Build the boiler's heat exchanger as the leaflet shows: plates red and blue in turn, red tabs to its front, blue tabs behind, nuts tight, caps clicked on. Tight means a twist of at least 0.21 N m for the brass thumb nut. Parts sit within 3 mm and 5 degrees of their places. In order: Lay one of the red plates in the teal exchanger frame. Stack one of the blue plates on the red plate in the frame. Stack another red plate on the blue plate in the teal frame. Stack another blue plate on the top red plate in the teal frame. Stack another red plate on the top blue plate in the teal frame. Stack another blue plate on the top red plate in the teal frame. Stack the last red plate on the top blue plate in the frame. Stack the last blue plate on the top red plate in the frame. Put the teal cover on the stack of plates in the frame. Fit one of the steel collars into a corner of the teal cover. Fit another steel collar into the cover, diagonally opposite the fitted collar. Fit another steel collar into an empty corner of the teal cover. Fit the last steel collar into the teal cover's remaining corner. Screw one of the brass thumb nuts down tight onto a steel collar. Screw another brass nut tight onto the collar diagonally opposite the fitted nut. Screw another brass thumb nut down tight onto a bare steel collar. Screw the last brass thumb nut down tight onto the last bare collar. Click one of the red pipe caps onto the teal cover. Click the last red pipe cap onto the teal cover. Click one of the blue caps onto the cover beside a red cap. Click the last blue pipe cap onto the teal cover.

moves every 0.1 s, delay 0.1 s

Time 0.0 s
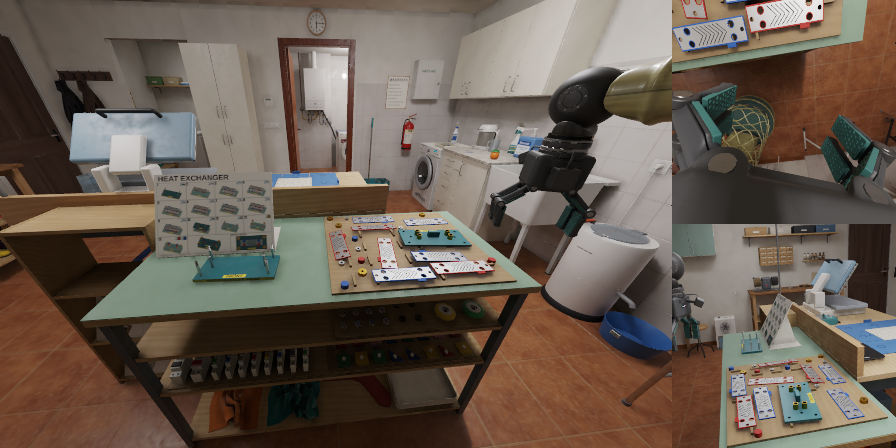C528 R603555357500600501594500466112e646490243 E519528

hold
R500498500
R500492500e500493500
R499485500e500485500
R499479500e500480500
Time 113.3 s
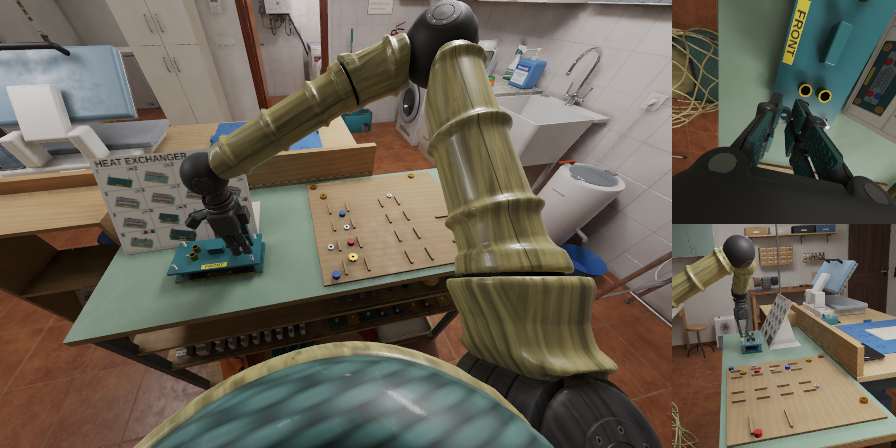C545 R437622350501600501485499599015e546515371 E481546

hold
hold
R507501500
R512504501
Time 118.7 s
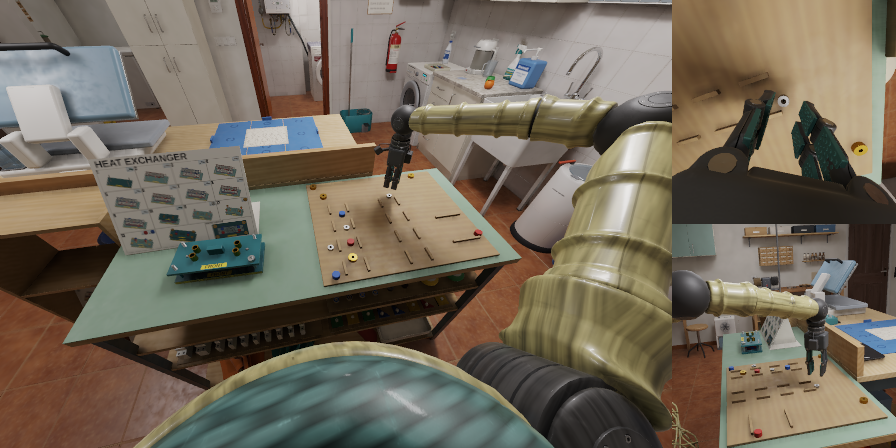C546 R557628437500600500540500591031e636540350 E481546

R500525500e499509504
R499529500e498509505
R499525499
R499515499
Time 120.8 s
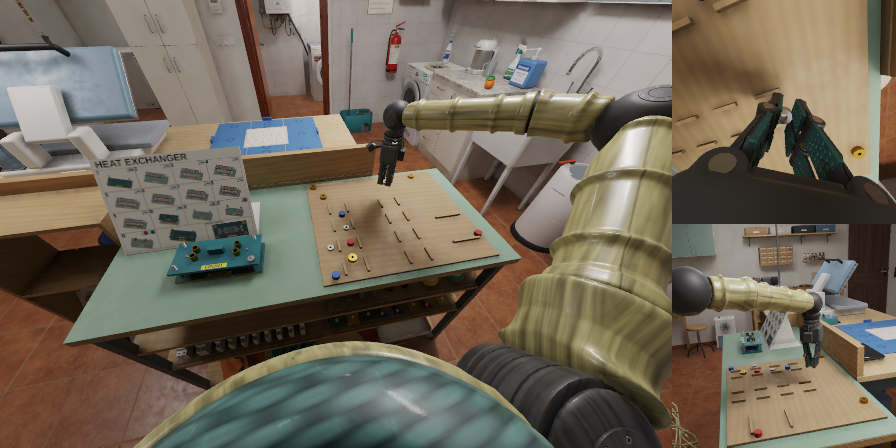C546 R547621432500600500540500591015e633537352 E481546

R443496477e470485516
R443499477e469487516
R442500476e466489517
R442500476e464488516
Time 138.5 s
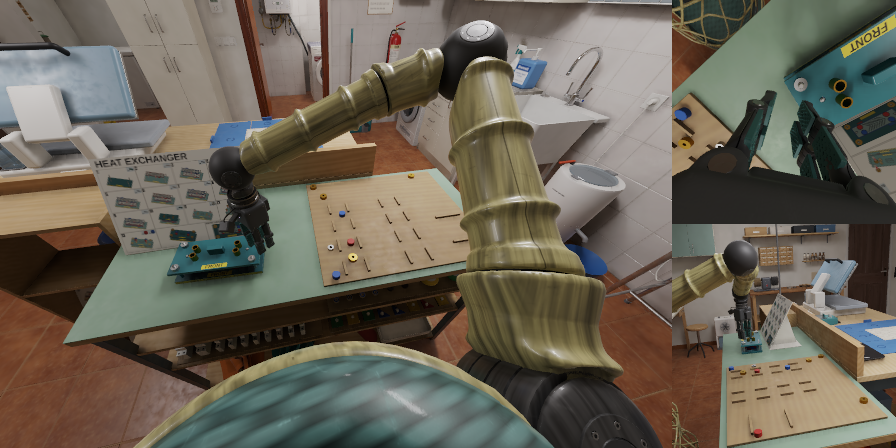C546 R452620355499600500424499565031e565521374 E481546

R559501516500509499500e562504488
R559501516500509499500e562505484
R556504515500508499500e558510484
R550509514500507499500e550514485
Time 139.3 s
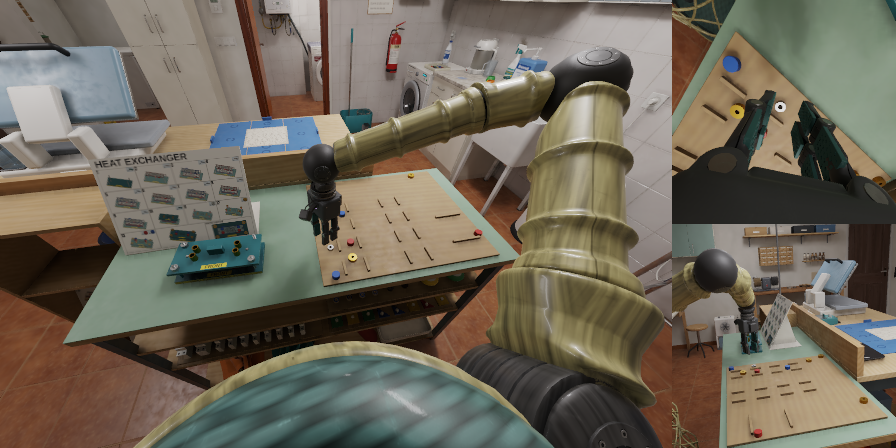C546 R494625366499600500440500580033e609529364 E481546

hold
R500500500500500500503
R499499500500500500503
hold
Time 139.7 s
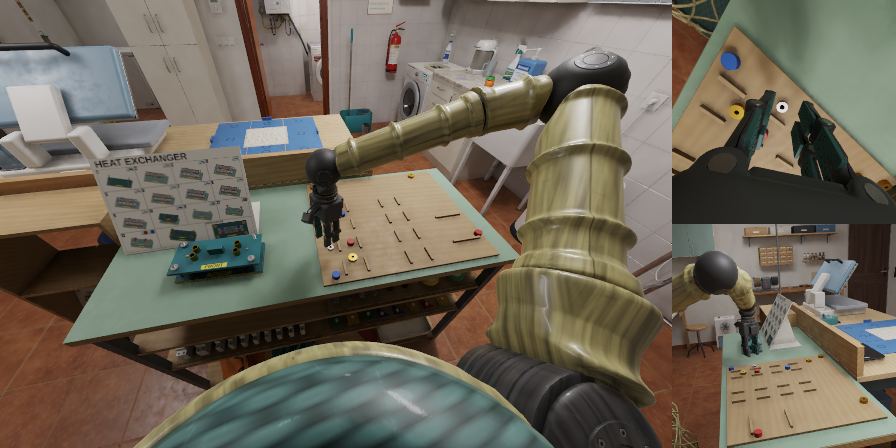C546 R495627367500600500440500580033e609529364 E481546

hold
hold
hold
R499509500500500500494
R499518499500500500489
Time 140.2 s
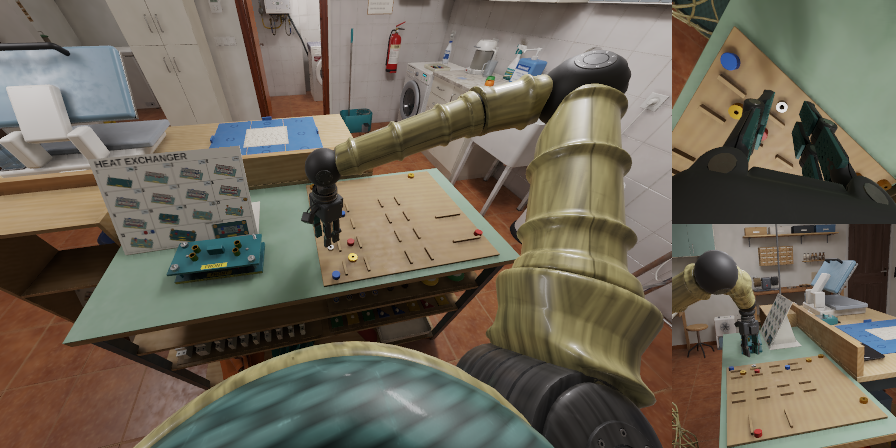C546 R495627367500600500440500580036e609529364 E481546

R499526499e493512508
R499530499e492514509
R499524499e493511507
R499515499e496507504
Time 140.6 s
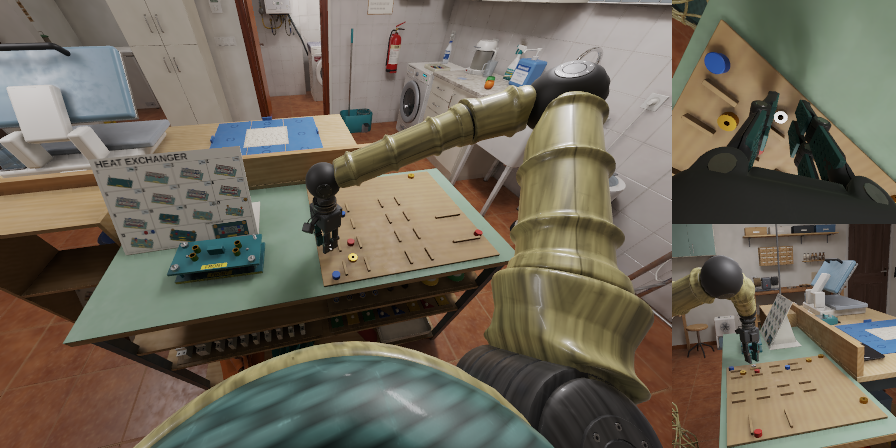C546 R495638366500600500440500580025e606534368 E481546

R499506500e498504502
R500502500
hold
R500500499500500500485
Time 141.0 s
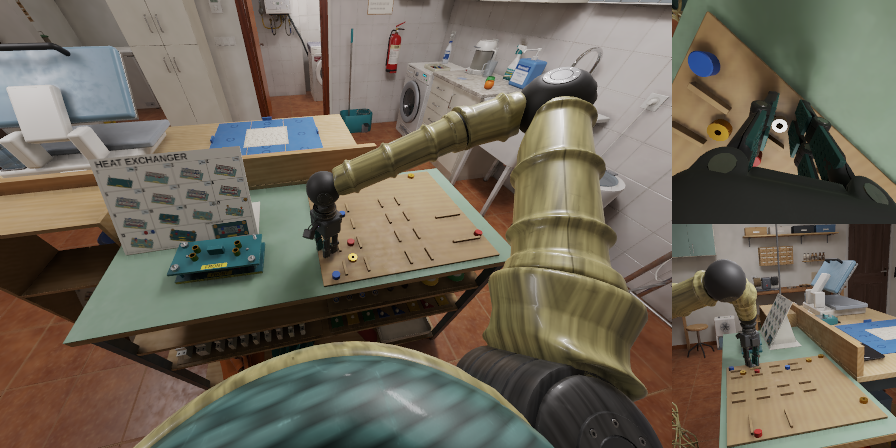C546 R495642366500600500440500580025e605536369 E481546

hold
hold
hold
hold
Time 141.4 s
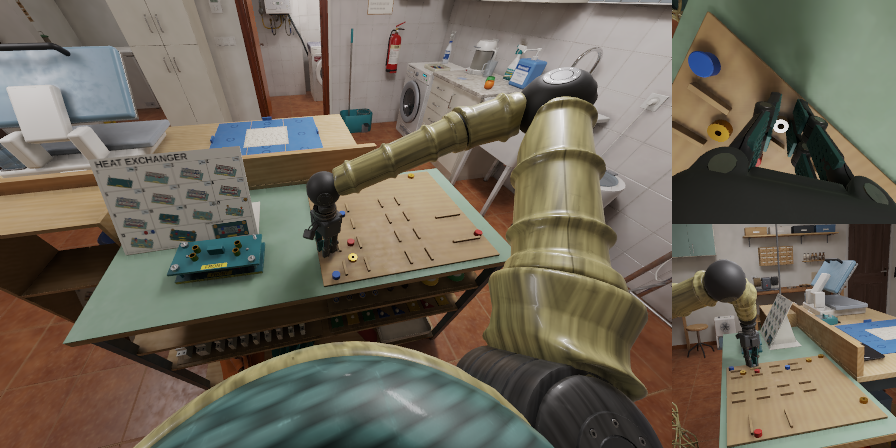C546 R495642366500600500440500580019e605536369 E481546

hold
R500491500
R499481500
R497469499e503486493
R491460499e499482493
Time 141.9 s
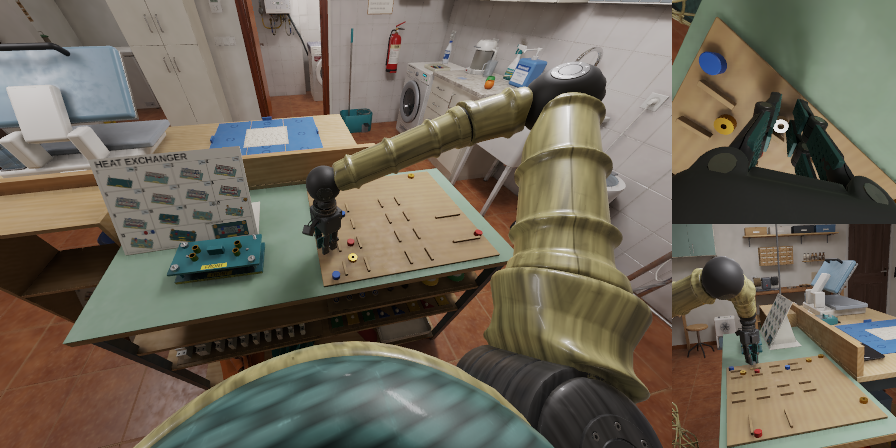C546 R494636366500600500440500580019e606534367 E481546

R476460499500500499500e481479500
R459466500e462479507
R447479499500499499500e449482512
R441489499e442488514
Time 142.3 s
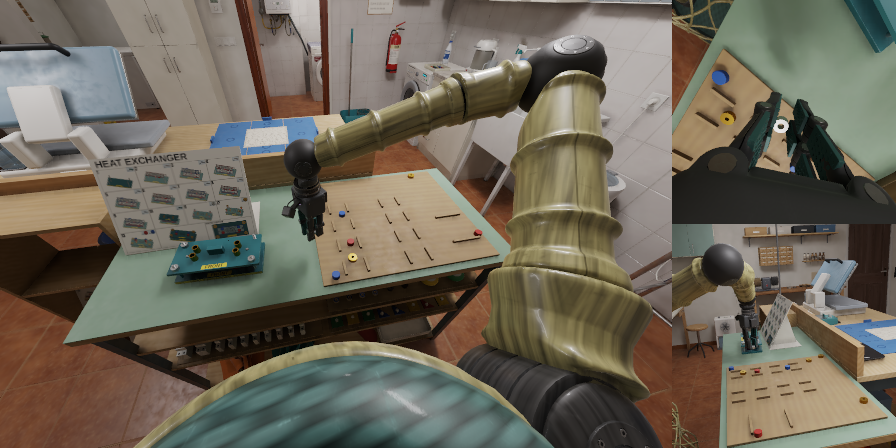C546 R482620366500600500440500580019e598525367 E481546

R440496499500499501500e441494514
R441499499e442498512
R441501499500499501500e442500509
R441501499e442502506
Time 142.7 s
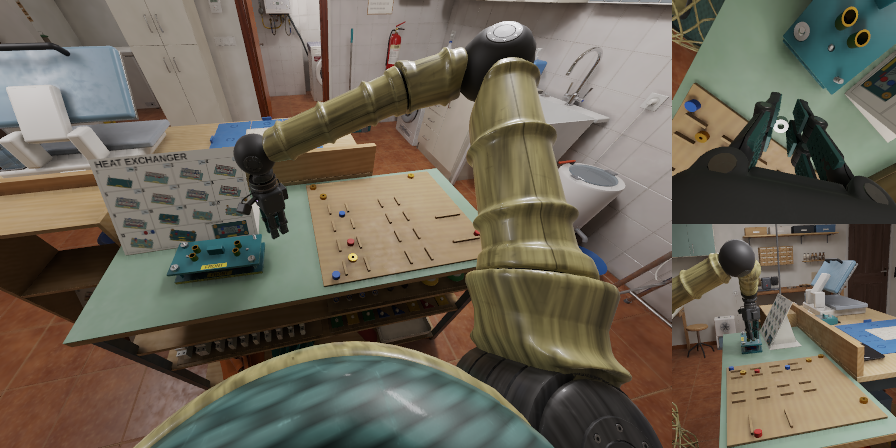C546 R456619366501600500439501579019e572521373 E481546

R446504499500499501500e447505504
R453507499e455507503
R469511500501499501500e469508503
R484513501
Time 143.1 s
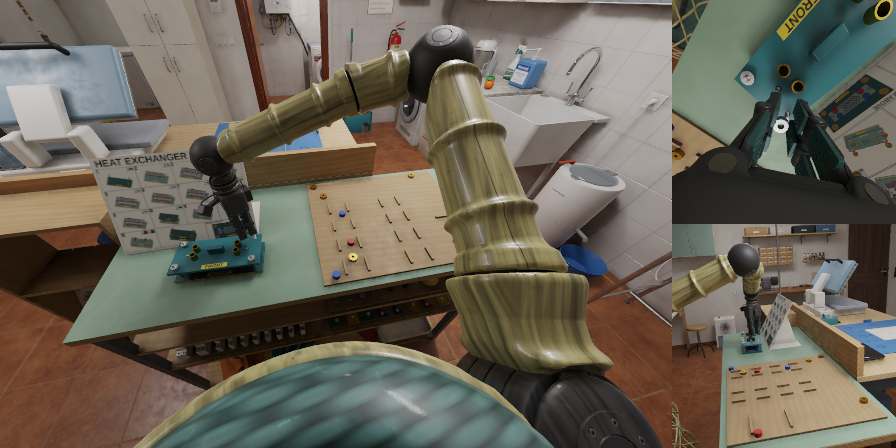C546 R433620365501600499438501578019e549522375 E481546

R494509501
hold
hold
hold
R505502503
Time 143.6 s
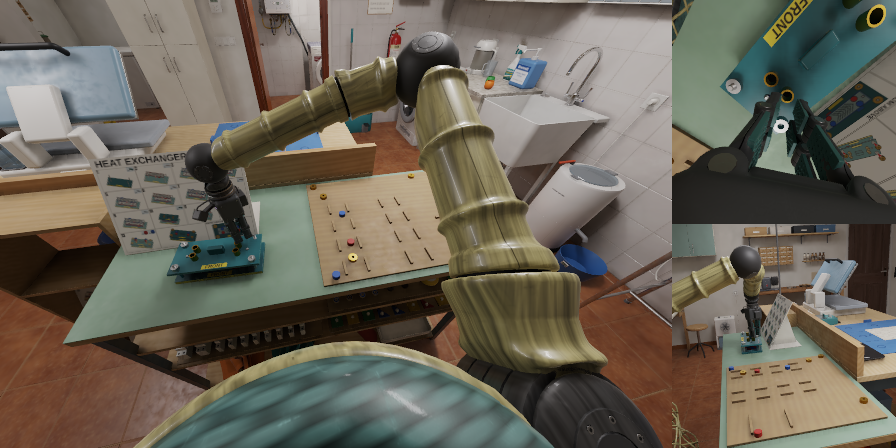C546 R431624365500600500438500578019e544524376 E481546

R510504507
R510506507
R506508504
R502509502
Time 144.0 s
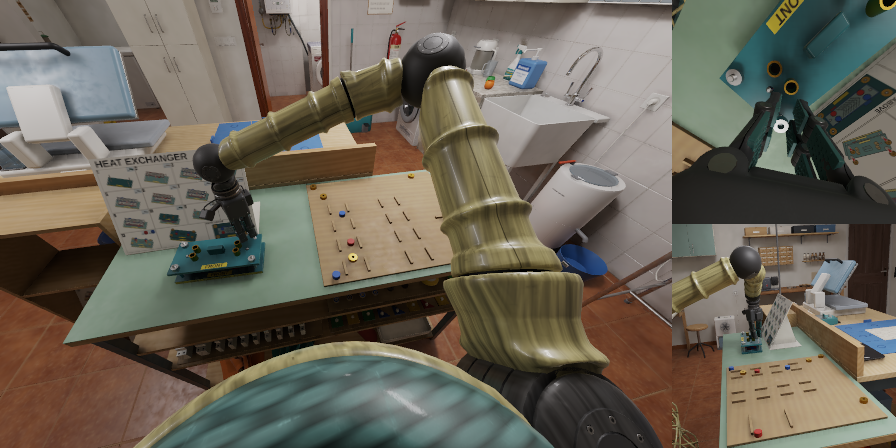C546 R434625367500600500438500578019e546525376 E481546

R500510500e500507503
R500510500
R501509500
R500505500
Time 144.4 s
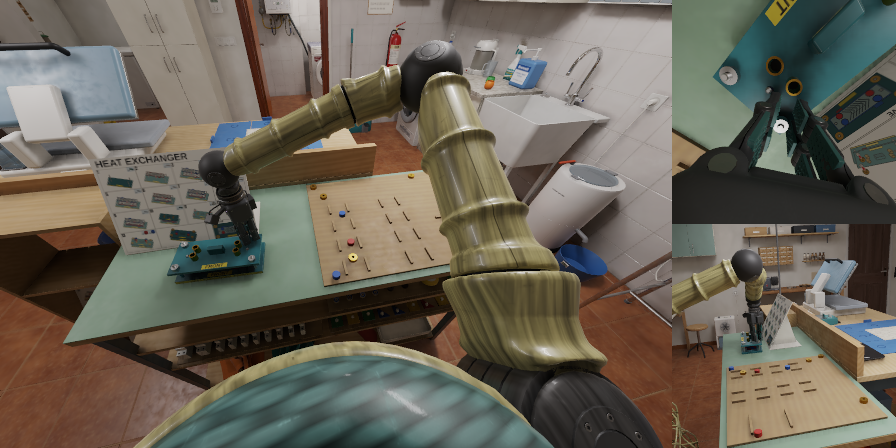C546 R435630368500600500437500578019e546528377 E481546

hold
hold
hold
R500500500500500500510
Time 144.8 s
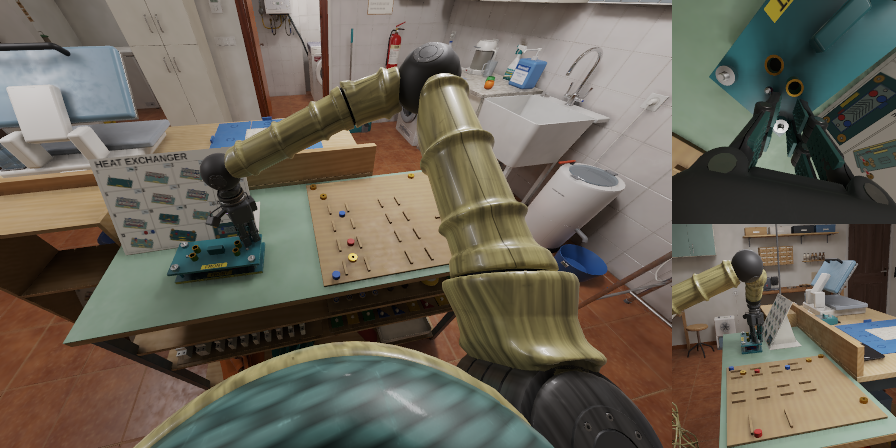C546 R435631368500600500438500578019e546528377 E481546

R500500500500500500506
hold
R500500499
R500495499
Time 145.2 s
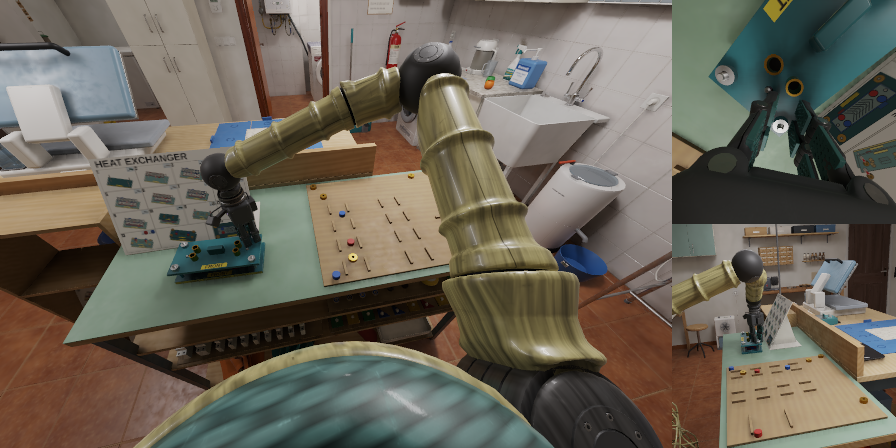C546 R435631368500600500438500578025e546528377 E481546

R500487499
R504478504500499500500e510492497
R511472513500496500500e520493498
R521476526500493500504e529497499
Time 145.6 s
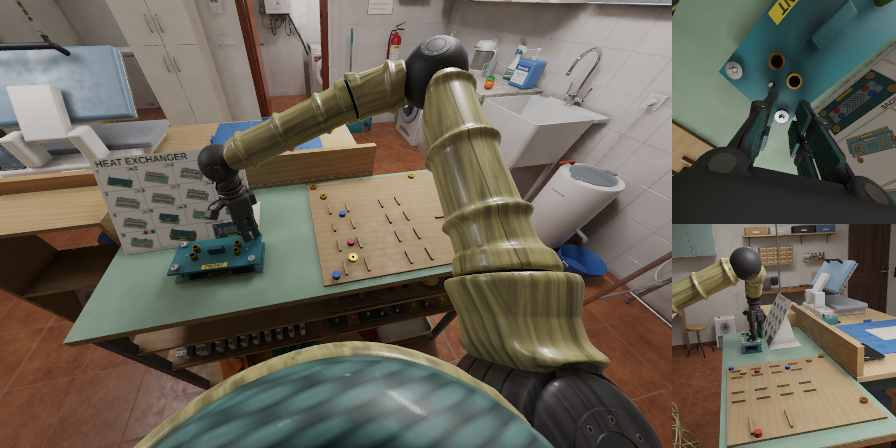C545 R436624369500600500436500577025e548526377 E481546

R531488539499489500500e537505501
R537498546499487500506e540512503
R539501548500486500500e539514502
R539501548500486500503e537513500
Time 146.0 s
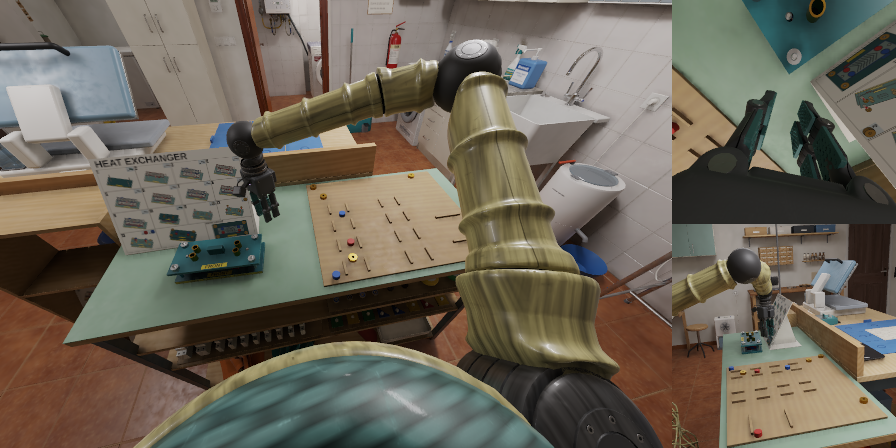C546 R450619387500600500424500565031e563527377 E481546

R539500548500486499500e534512499
R539499548501487500503e531512499
R539500548501487500500e529512498
R539501548500486500503e525512498
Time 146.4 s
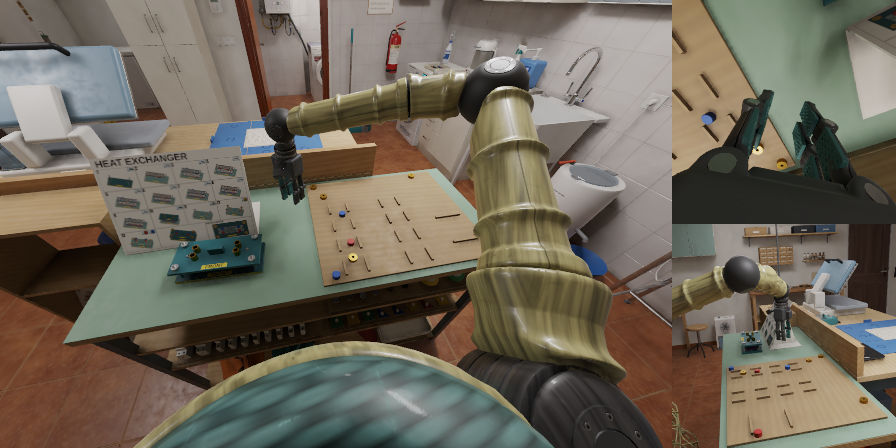C546 R467619408499600500412500548037e579533377 E481546

R538500548500486499500e522512498
R536503544501488499500e517512499
R532509539501489500500e514514500
R523515529500492500500
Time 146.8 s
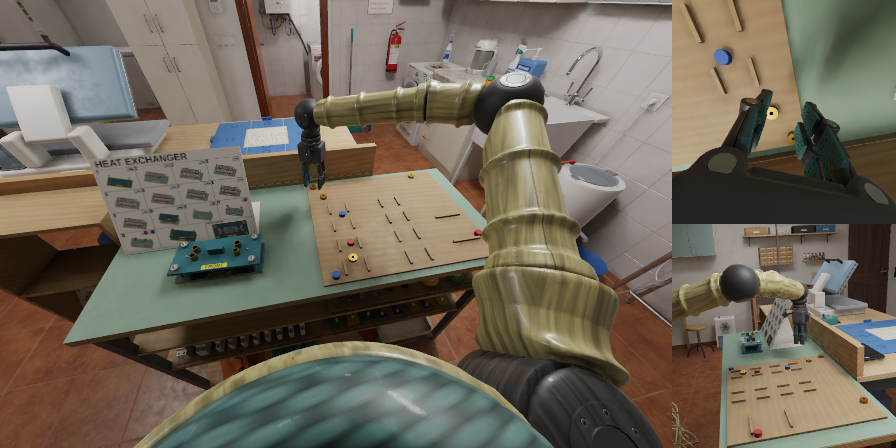C546 R484621429500600500405500530041e589539376 E481546

R512518516500496500500
R503514505501498499503
R500506500501499499503
R499500499501500500500
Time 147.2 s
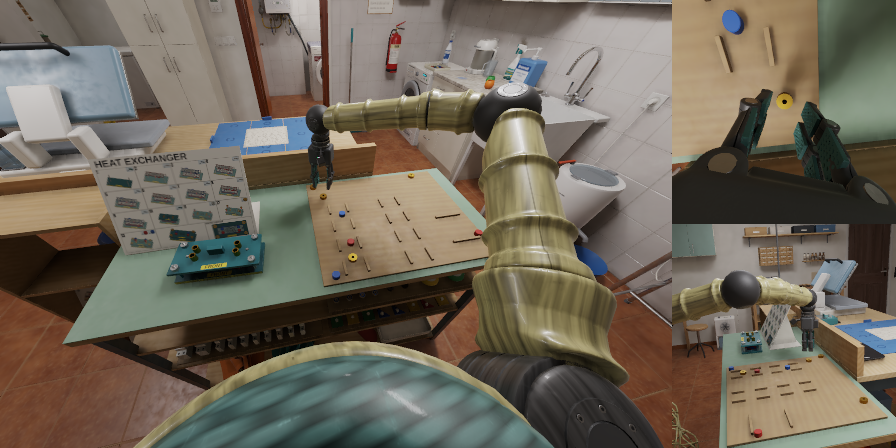C546 R489627435500600499403500523044e591543376 E481546

hold
hold
hold
hold
hold
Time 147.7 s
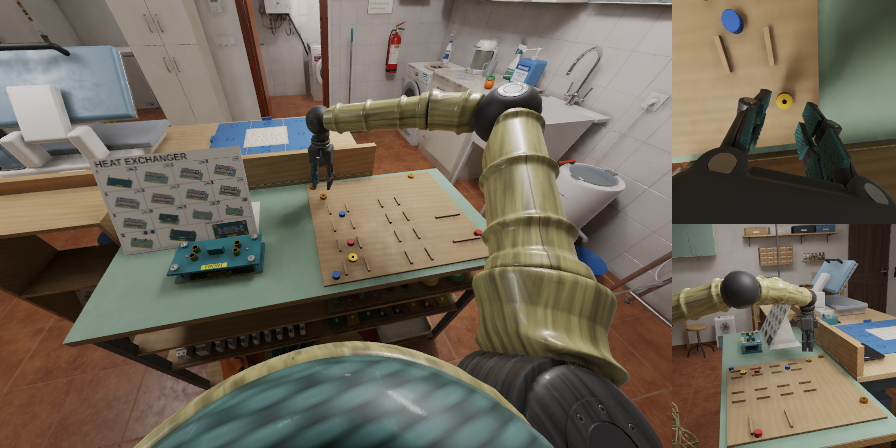C546 R489627435500600500403500524044e591543376 E481546

hold
R499499499
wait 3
R499508500500500500496
R499518500500500500492
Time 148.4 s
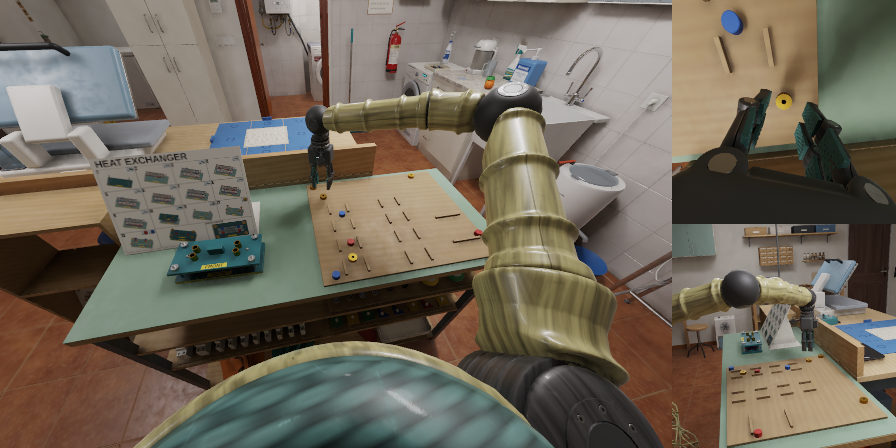C546 R489627435500600500403500524044e591543376 E481546

R500527501e498514504
R500530502e499516504
R501525500e499512503
R500515500
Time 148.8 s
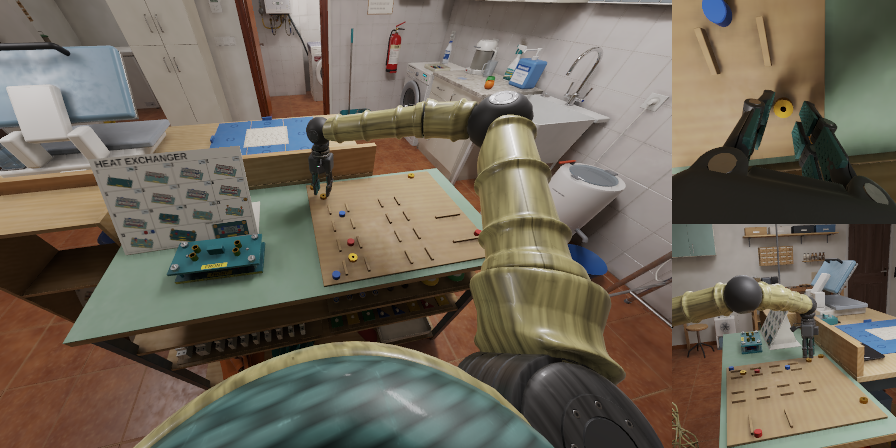C546 R489638435500600500403500524036e590548378 E481546

R500507499
hold
R500499500
R499499500500500500480
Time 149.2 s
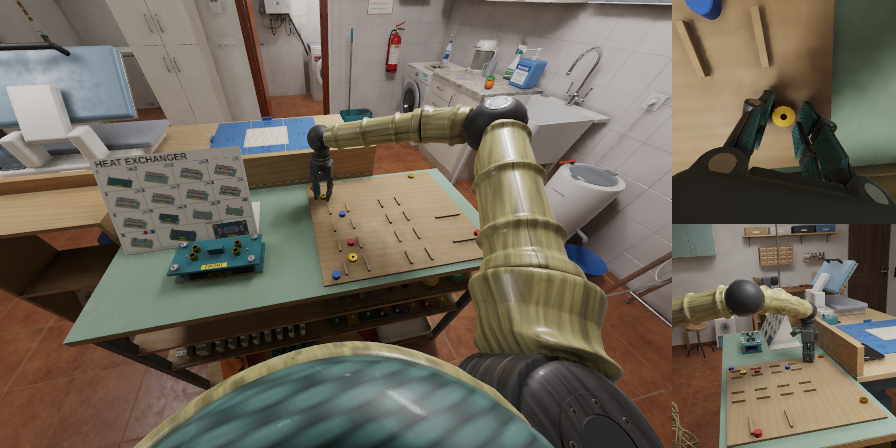C546 R489642435500600500403500524036e590550378 E481546

hold
hold
hold
hold
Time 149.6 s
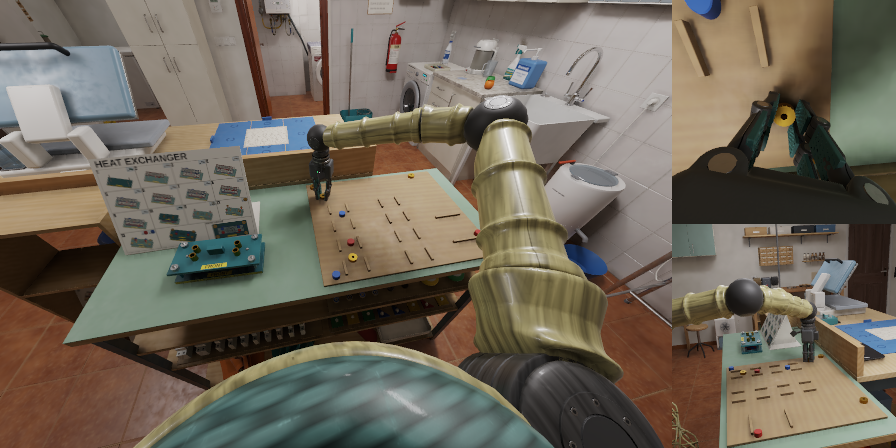C546 R489642435500600500403500524023e590550378 E481546

hold
R500491500
R500481499
R499468497500499500500e504488496
R497459493500496500500e504485495
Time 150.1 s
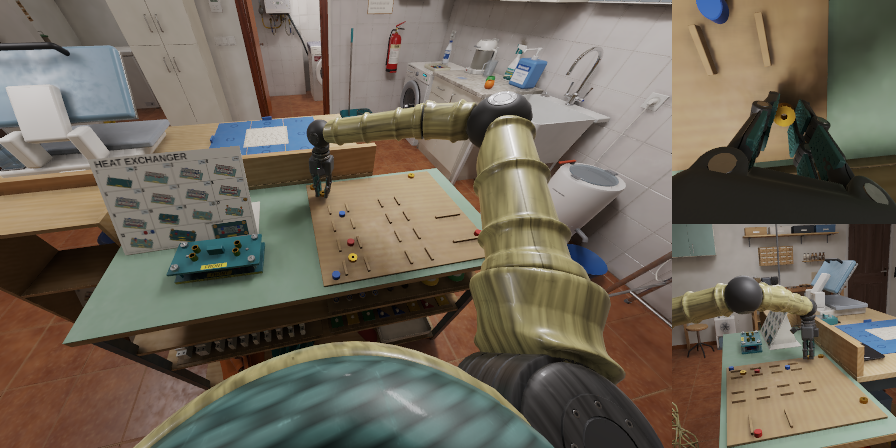C546 R489636435500600500403500523023e590548378 E481546

R490458480500489500500e503481494
R482463466500482500500e501482495
R477476456500476499500e498487497
R474489450499472499500e494493500
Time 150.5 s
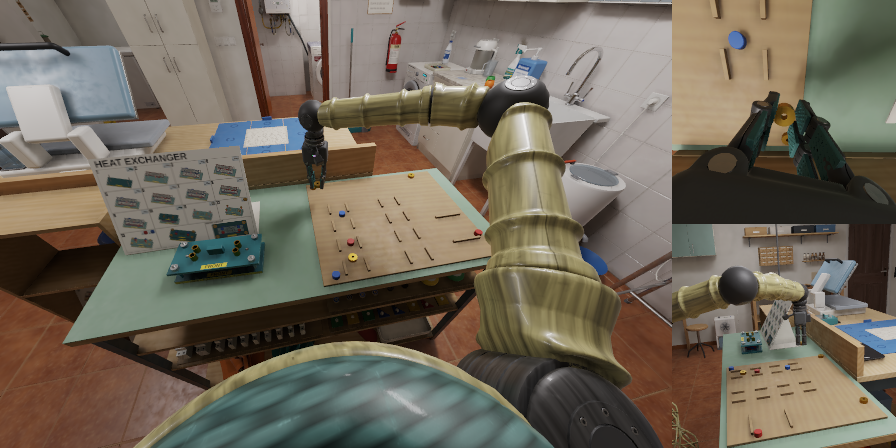C546 R484619425500600501400500503023e592540375 E481546

R473498447499470500500e492495501
R474500447499470500500e490497502
R474500447499470500500e487498503
R473500447499470500500e483498504
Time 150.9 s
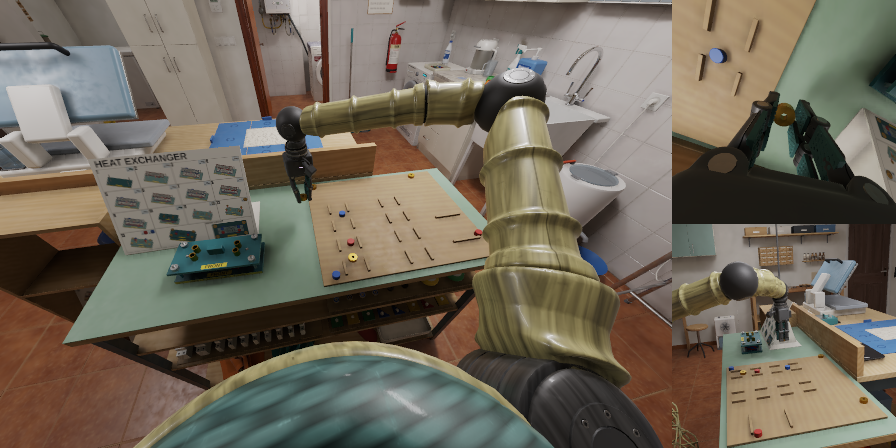C546 R472618402500600501409500459023e589537375 E481546

R472501447499470500500e480498505
R473501446499470500500e477498505
R473501446499471500500e474498505
R473500447499471500500e472499505
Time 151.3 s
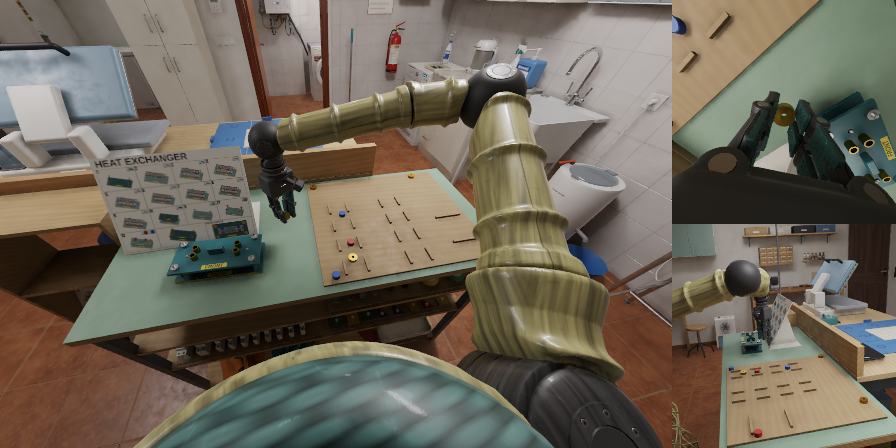C546 R461618378500600501436501423023e580536377 E481546

R474501449499471500500e470500505
R475501451499472500500e468499504
R479504458499477500500e471501504
R483507467499482500500e476505504
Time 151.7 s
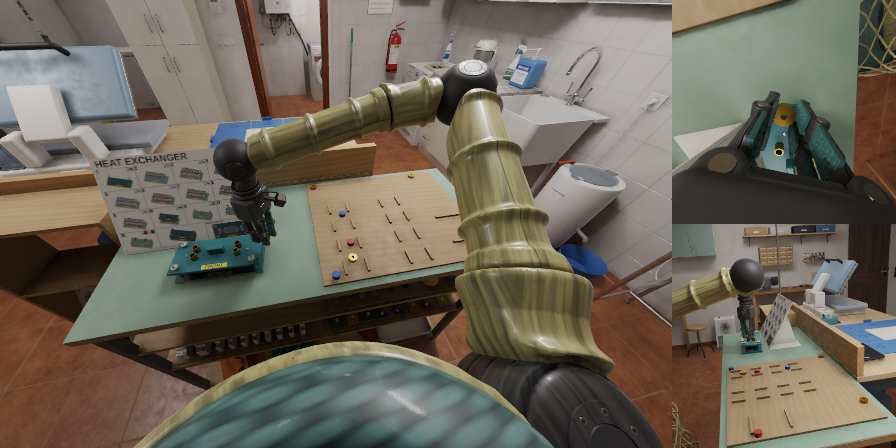C546 R450618356500600500473501404023e567535379 E481546

R489511480499488501500
R494513489500494501500
R498508495500497500500
hold
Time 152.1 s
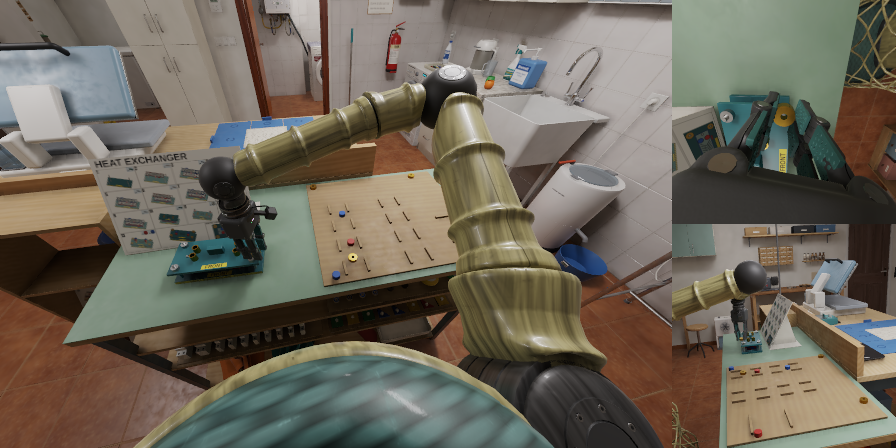C546 R445623348500600500489500401023e559537380 E481546

hold
hold
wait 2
R493501501
R488503502
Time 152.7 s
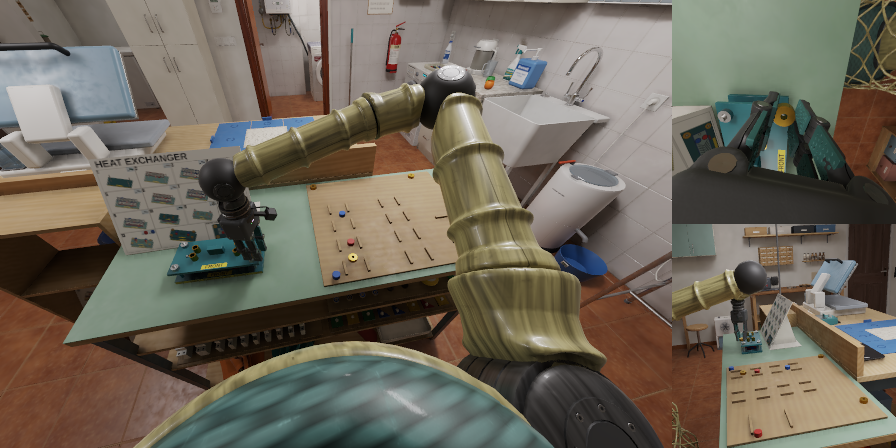C546 R445623348500600500489500401023e558537381 E481546

R488505502
R491507501
R495507500
R498506500e499506502
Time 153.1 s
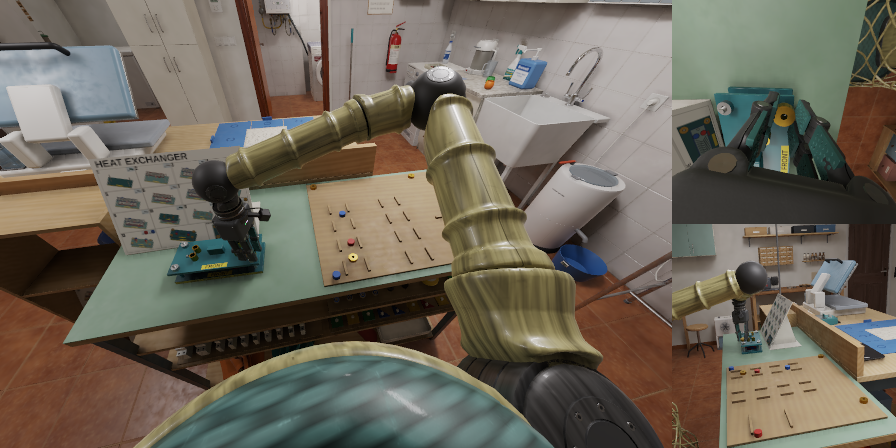C546 R441625349501600500489500401023e553538381 E481546

hold
hold
R500501500500522500506e500496499
R500501500500544501500e499491497
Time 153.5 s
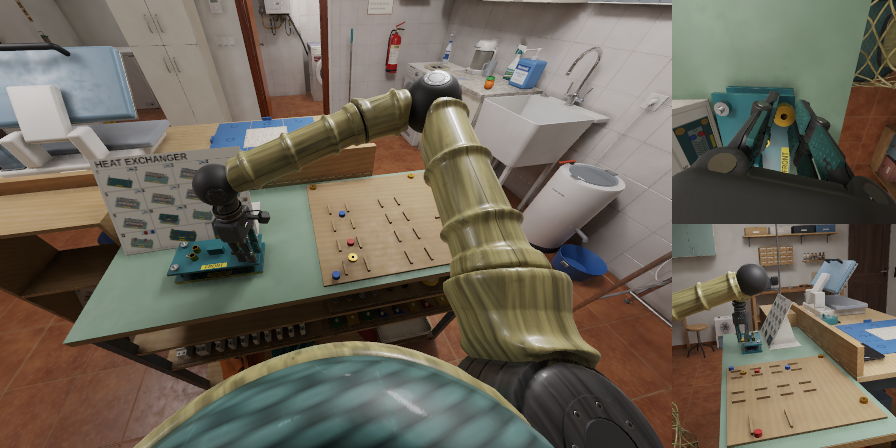C546 R440627349500600500489500401023e553539381 E481546

R499501499501552501500e497488496
R499501499501552500500e497488496
R499501499500552500500
R499501499500552500500e496487496
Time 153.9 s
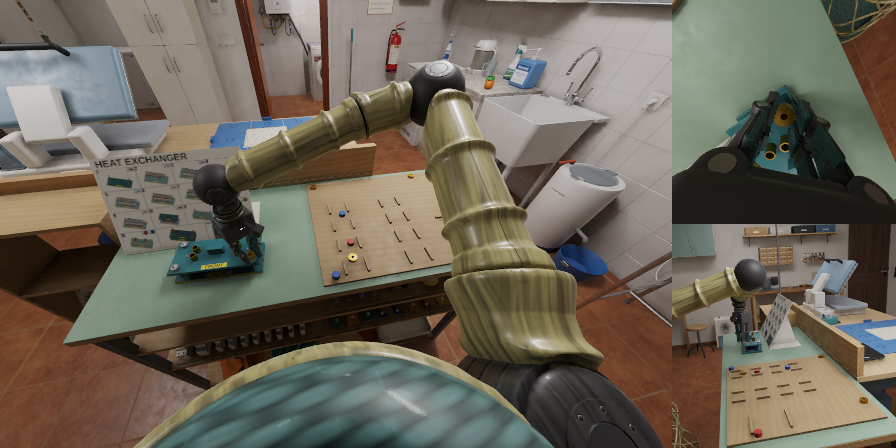C546 R440627349500600500426500433023e552535380 E481546

R499501499501551500500e496488496
R499501499500551500500
R499501499500552500500e495485494
R499501499501552500500e495487495
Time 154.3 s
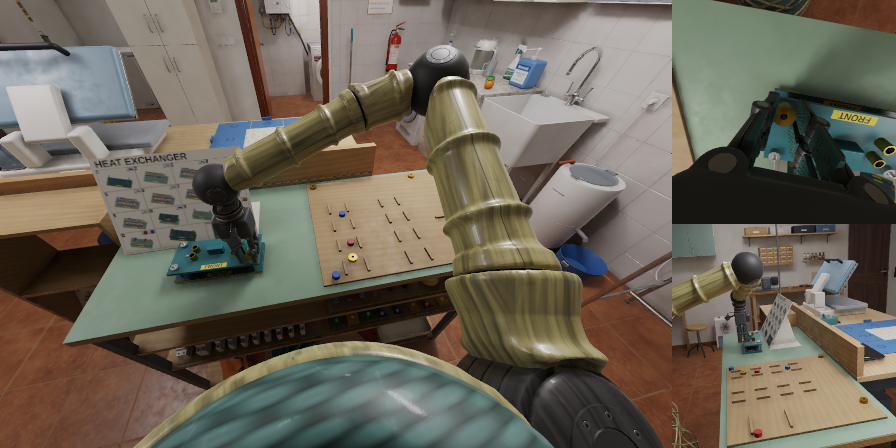C546 R440627349500600500400500505023e550528377 E481546

R499501499501551500500
R499501499500551500500e494484493
R499501499500552500500e495485493
R499501499500552500500
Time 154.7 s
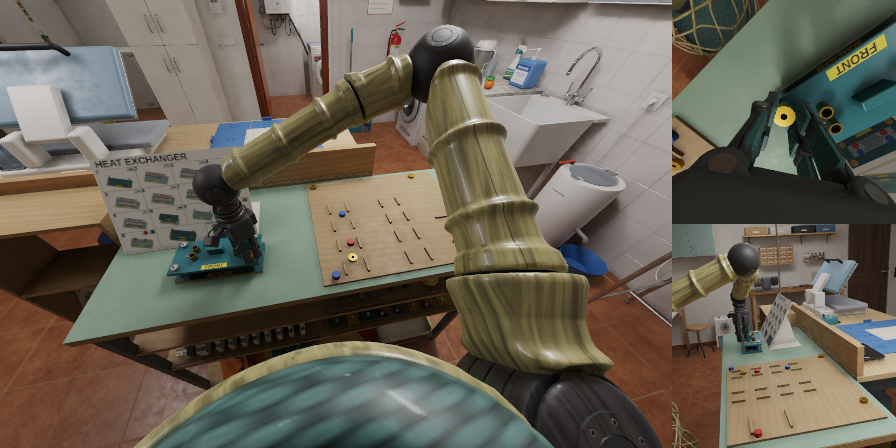C545 R440627349500600500433500574023e548522375 E481546

R499501499500552500500e492481490
R499501499501552500500e492482490
R499501499501552500500
R499501499500553500500e489479487
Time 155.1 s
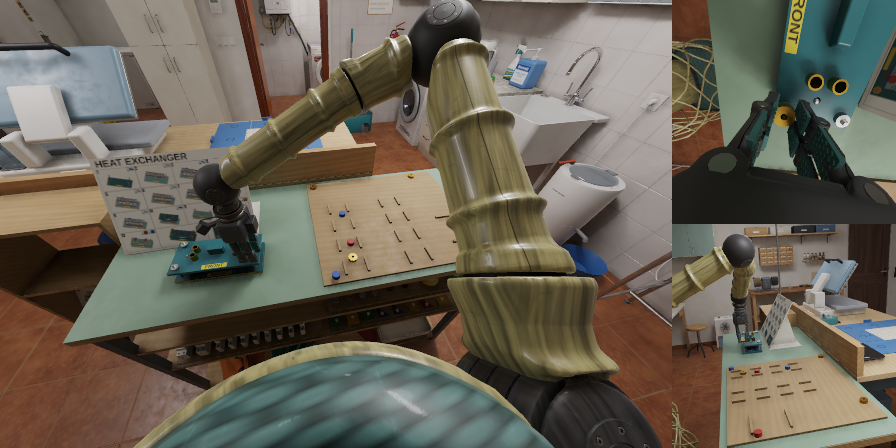C546 R440627349500600500506500600023e545513370 E481546

R499501498500554500500e489479487
R499501498501554500500e487477485
R499501498500554500500
R499501498500554500500e484475480
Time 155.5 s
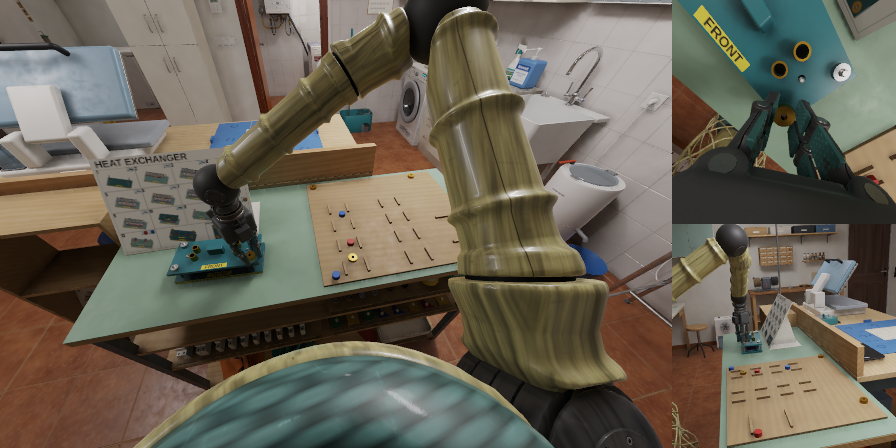C546 R440627349500600500577500563023e541504364 E481546

R499501498500554500500e482475478
R499501498500554500500e480475476
R499501498500554500500e478475474
R499501497500555499500e476475472
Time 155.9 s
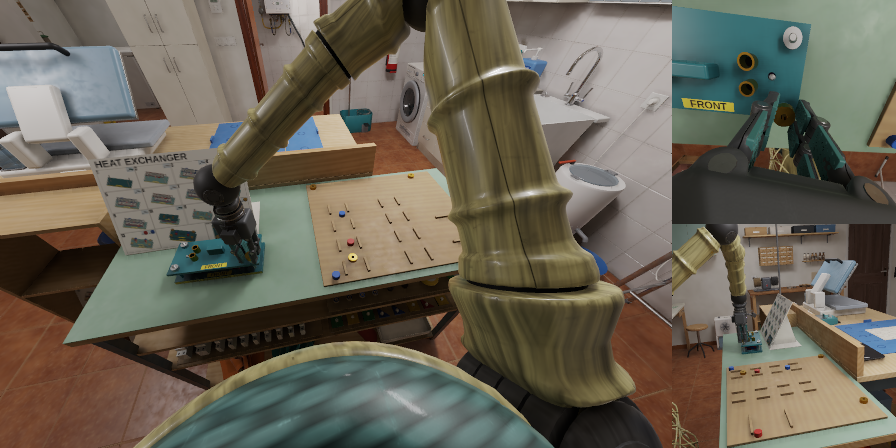C546 R440627349500600500599500486023e534492355 E481546

R499502497500555499500
R499502497500554499500e472476467
R499502497501551499500
R499502496500544499500e463477456
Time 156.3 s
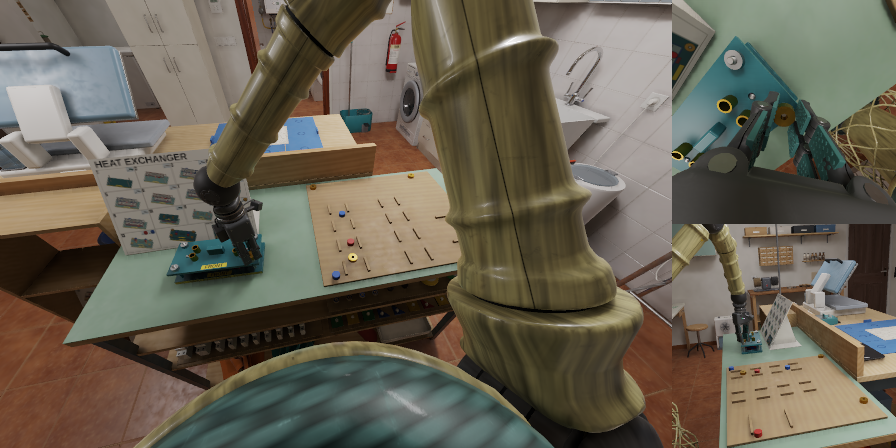C545 R441627350500600500556500417023e523482342 E481546

R499502497500526500510e467482461
R499502497500490500508
R500501499500459499500
R502500501499447500500e526517533
